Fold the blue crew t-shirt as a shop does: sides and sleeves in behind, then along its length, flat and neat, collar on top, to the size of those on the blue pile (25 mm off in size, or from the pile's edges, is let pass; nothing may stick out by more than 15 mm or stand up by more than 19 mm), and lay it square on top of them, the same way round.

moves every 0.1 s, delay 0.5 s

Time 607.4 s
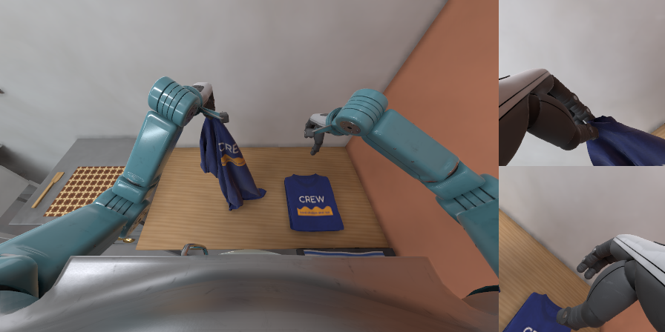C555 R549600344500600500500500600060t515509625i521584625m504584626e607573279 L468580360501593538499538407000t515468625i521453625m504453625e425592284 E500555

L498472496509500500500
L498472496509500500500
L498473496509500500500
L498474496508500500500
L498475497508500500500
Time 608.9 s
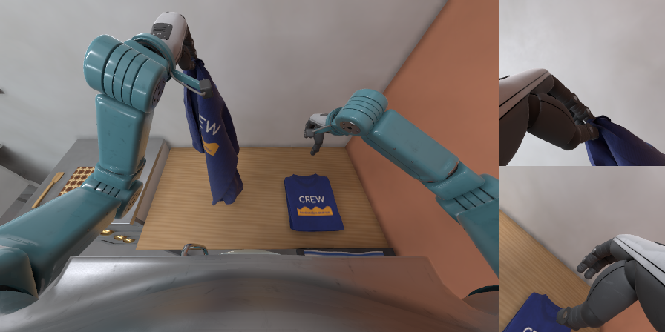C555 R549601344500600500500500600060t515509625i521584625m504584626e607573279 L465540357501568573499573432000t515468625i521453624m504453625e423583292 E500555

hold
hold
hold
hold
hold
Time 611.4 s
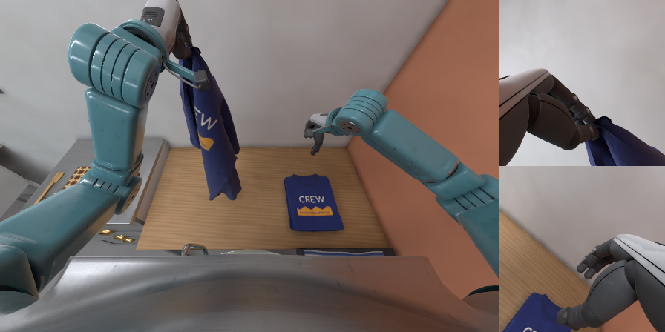C555 R549601344500600500500500600060t515509625i521584625m504584626e607573279 L464535356501564576499576436000t516468625i521454624m504453625e423582293 E500555

L501510498500495494500
L501510498500495494500
L501511498500494494500
L501512498500494493500e506508494
L501512498500493492500e501505496
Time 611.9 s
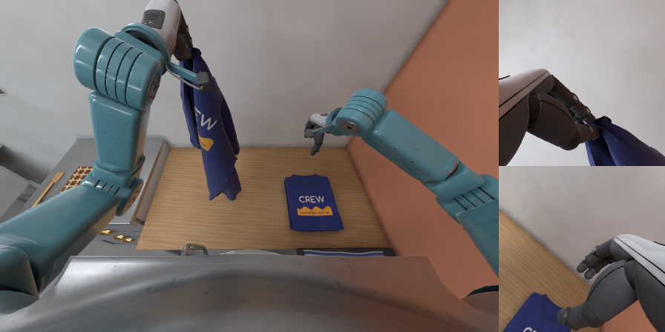C555 R549601344500600500500500600060t515509625i521584625m504584626e607573279 L465537356501564577504577436000t516468625i521454624m504453625e424584291 E500555

L501513498500493492500e498503497
L500514498500493492500e501504496
L500515498500493491500e501504496
L500515499500492490500e500503497
L499515499500492491500e502504495
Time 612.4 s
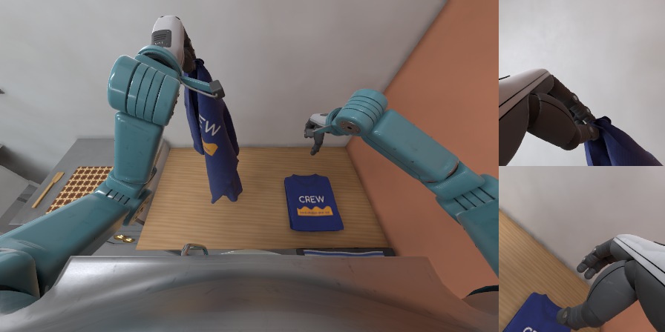C555 R549600344500600500500500600060t515509625i521584625m504584626e607573279 L465543355501564577520575437000t516468625i521454624m504453625e427589288 E500555

L497516500500492491500e505508492
L494517501500493492500
L490519504499496495500
L486519506e492511484
L483519507
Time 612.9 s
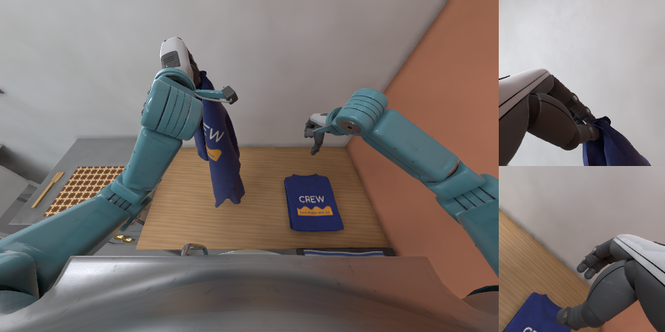C555 R549600344500600500500500600060t515509625i521584625m504584626e607573279 L465551354500564577541570442000t516469625i521454624m504454625e427591286 E500555

L481519508
L480520509
L479521509
L479521509
L479521510
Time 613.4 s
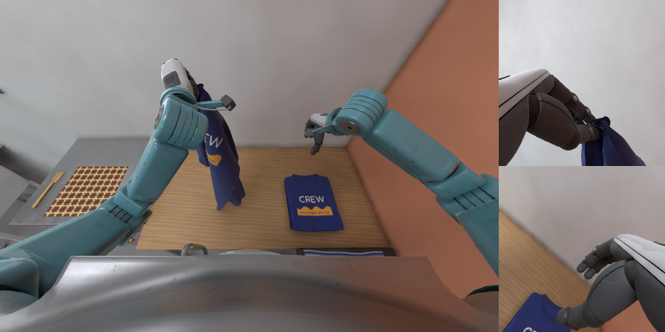C555 R549600344500600500500500600060t515509625i521584625m504584626e607573279 L459561357501564576550566444000t515469625i521454624m504454625e424596279 E500555

L478522510
L478522510e481499486
L478522509e481498487
L478521509e484498488
L478522510e486499489
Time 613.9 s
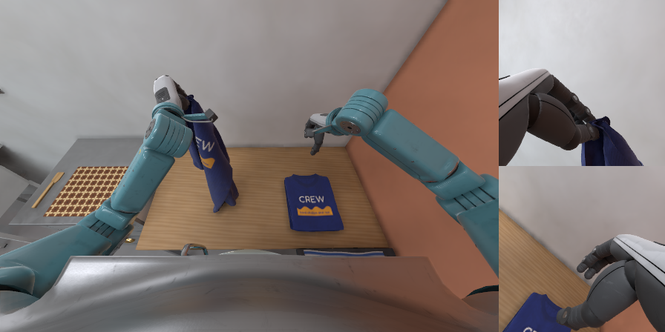C555 R549600344500600500500500600060t515509625i521584625m504584626e607573279 L448572362500564577550566444000t516468625i521454624m504454625e414599270 E500555

L478522510e488499490
L478522510e489499491
L478521510e491498492
L477522510e492498493
L478522509e493498494
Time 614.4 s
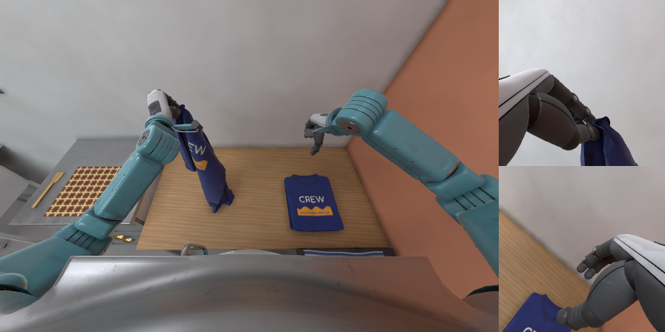C555 R549601344500600500500500600060t515509625i521584625m504584626e607573279 L437584367501564577550566444000t516468625i521454624m504454625e405598264 E500555

L479521509e495498496
L479520509e496499497
L479520509e498499498
L480520509e499499499
L480519509e500499500
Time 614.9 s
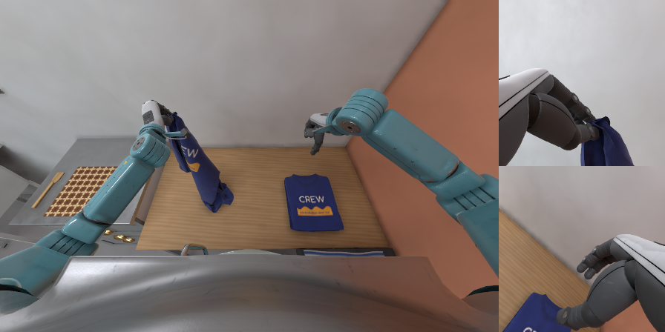C555 R549600344500600500500500600060t515509625i521584625m504584626e607573279 L425596373501564577550566444000t516468625i521454624m504454625e401597260 E500555

L480519509e500500502
L481519509e501501503
L482518508e503501503
L483517508e504501504
L483516508e505501505
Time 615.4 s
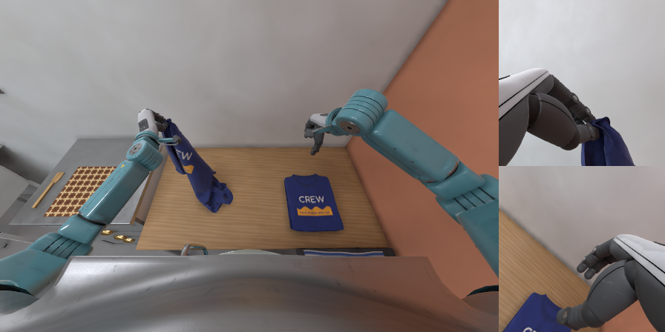C555 R549601344500600500500500600060t515509625i521584625m504584626e607574279 L414607378500564577550566444000t516469625i521454624m504454625e400597259 E500555

L484517507e506501505
L484516507e506501506
L485515507e507501507
L486514506e508501507
L486513506e508501508
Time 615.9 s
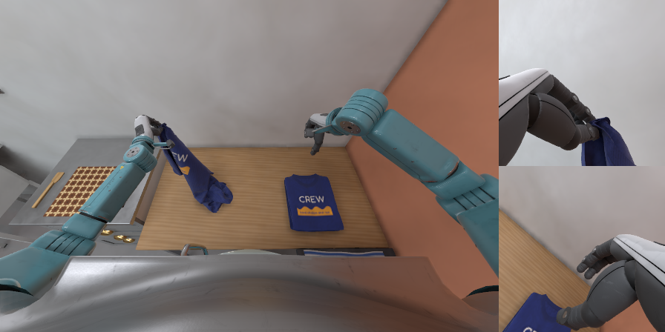C555 R549600344500600500500500600060t515509625i521584625m504584626e607573279 L404616382501564577550566444000t516469625i521454624m504454625e401597261 E500555

L487513506e508500509
L488512506e505498510
L489511505e503497510
L489510505i496522487e503496510
L490510504
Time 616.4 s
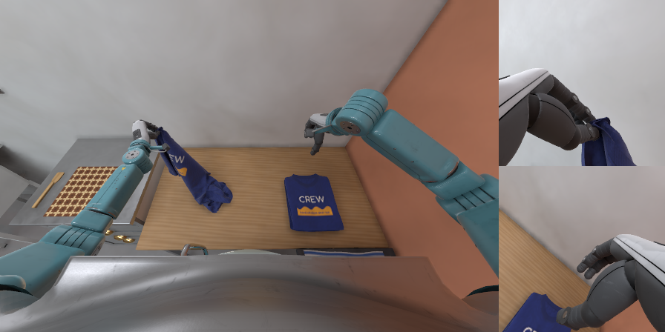C555 R549600344500600500500500600060t515509625i521584625m504584626e607573279 L396624386501564577550566444000t516469625i521454624m504454625e405597264 E500555

L494506502
hold
hold
hold
hold
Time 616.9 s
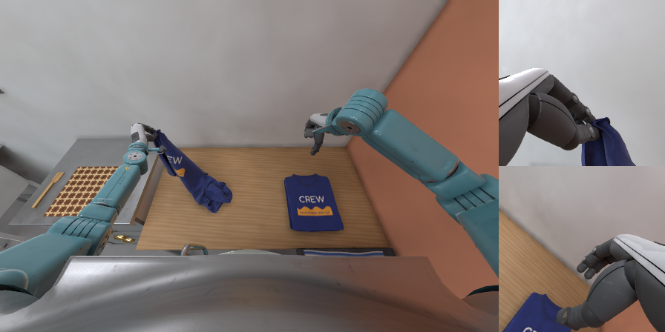C555 R549600344500600500500500600060t515509625i521584625m504584626e607573279 L390630389501564577550566444000t516469625i521454624m504454624e407596270 E500555

hold
hold
hold
hold
hold
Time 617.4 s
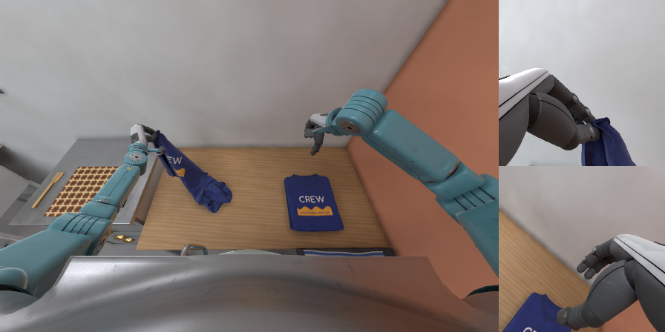C555 R549600344500600500500500600060t515509625i521584625m504584626e607573279 L390631389500564577550566444000t516469625i521455624m504454624e407595270 E500555

hold
hold
hold
hold
hold
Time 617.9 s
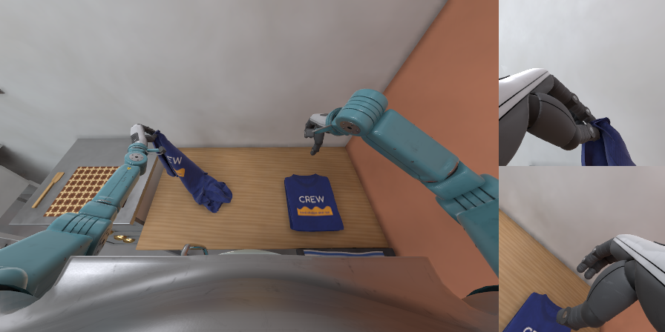C555 R549600344500600500500500600060t515509625i521584625m504584626e607573279 L390631389500564577550566444000t516469625i521455624m504455624e407595270 E500555

hold
L500500501
L502500501 B500502500
L503500500 B500503500
L504500500 B500504500
L505500500 B499506500
L508500501m501511494 B499507500
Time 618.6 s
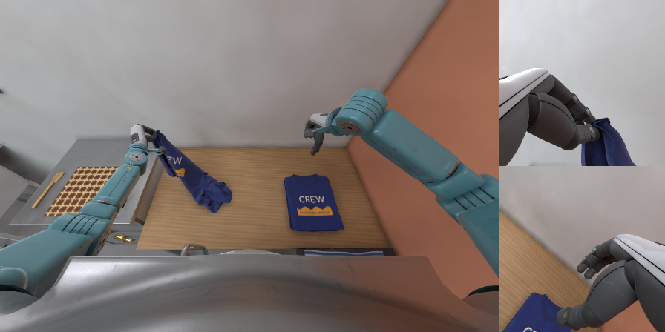C555 R549600344500600500500500600060t515509625i521584625m504584626e607573279 L390631389500564577550566444000t516469625i521455624m504455624e407595270 E500555

L509500500 B500508500
L510499500 B500509500
L511500501 B499511500
L512500501 B499512500
L513500500 B499513500
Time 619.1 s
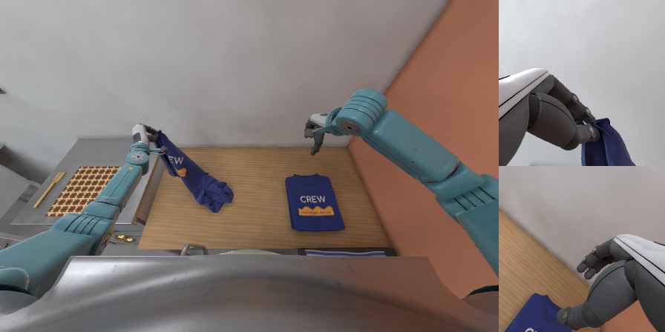C555 R549600344500600500500500600060t515509625i521584625m504584626e607573279 L392631389500564577550566444000t515470625i521455624m504455624e408596270 E500555

L513500501 B499513500
L514500501 B499514500
L516500501 B499514500
L516500501 B499515500
L516500501 B499516500
